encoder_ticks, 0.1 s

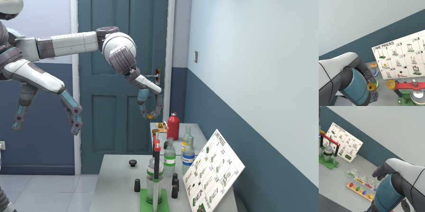R joints -1 65 59 129 79 -98 17, 433 -542 445, 0 0 -100, 100 0 0, 119, tips 21 -14 152, 30 130 154, 6 130 155. L joints 119 20 -99 104 64 -95 110, 706 -56 342, 0 0 -100, -89 -45 0, 20, tips 22 -38 153, 30 -77 154, 6 -79 154. Torso joints 510. Base. Camera 658 -1318 702, 7 97 -25, 100 -6 4
2031,2786,2715,3517,2945,938,2240,119,21,-14,152,30,130,154,6,130,155,3404,2275,921,3230,2774,964,3304,20,22,-38,153,30,-77,154,6,-79,154,510,0,0,2048

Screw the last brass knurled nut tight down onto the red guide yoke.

2031,2785,2715,3517,2946,939,2240,119,21,-14,152,30,130,154,6,130,155,3401,2180,933,3137,2802,904,3371,5,23,-50,149,30,-70,152,6,-74,152,510,0,0,2048
